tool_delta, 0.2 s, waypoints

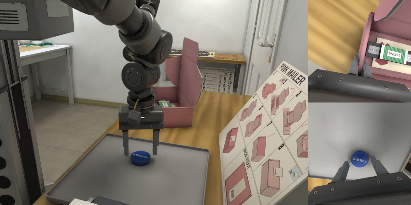R -27 347 560, 0 100 0, -99 0 -11, 65. L 4 340 1014, 42 91 4, 11 0 -99, 9. Base. Camera 383, 1 35 94, 100 -3 0

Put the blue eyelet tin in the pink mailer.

R501500517500500500500 L501500500500501500491 B500500500
